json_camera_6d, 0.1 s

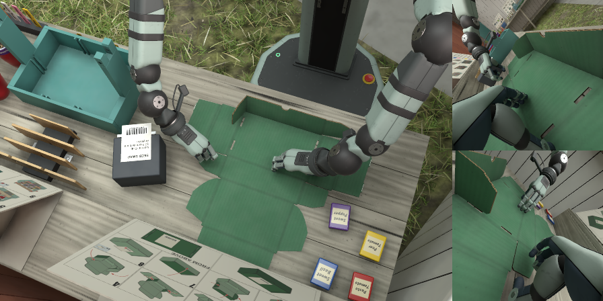R -58 4 1188, 19 42 89, 74 54 -41, 26, tips 13 13 91, 13 66 91, 5 37 63, -8 34 56. L 176 42 1149, 8 36 93, 94 29 -19, 81, tips 13 7 103, 18 -89 104, 4 -89 106, -11 -90 102. Base. Camera 1111, -10 -36 -93
{"right": {"position": [-0.058, 0.004, 1.188], "rotation": [0.649, -0.732, 0.205, 0.736, 0.537, -0.413], "gripper": 0.026, "thumb": [0.013, 0.013, 0.091], "index": [0.013, 0.066, 0.091], "middle": [0.005, 0.037, 0.063], "ring": [-0.008, 0.034, 0.056]}, "left": {"position": [0.176, 0.042, 1.149], "rotation": [0.338, -0.886, 0.318, 0.938, 0.290, -0.190], "gripper": 0.081, "thumb": [0.013, 0.007, 0.103], "index": [0.018, -0.089, 0.104], "middle": [0.004, -0.089, 0.106], "ring": [-0.011, -0.090, 0.102]}, "base": [0.000, 0.000, 0.000]}

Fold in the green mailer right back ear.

{"right": {"position": [-0.059, 0.027, 1.193], "rotation": [0.656, -0.725, 0.208, 0.724, 0.528, -0.444], "gripper": 0.027, "thumb": [0.014, 0.013, 0.090], "index": [0.013, 0.066, 0.091], "middle": [0.005, 0.036, 0.063], "ring": [-0.008, 0.034, 0.056]}, "left": {"position": [0.179, 0.045, 1.158], "rotation": [0.335, -0.890, 0.308, 0.937, 0.281, -0.207], "gripper": 0.081, "thumb": [0.013, 0.006, 0.103], "index": [0.018, -0.089, 0.104], "middle": [0.002, -0.092, 0.106], "ring": [-0.011, -0.090, 0.102]}, "base": [0.000, 0.000, 0.000]}
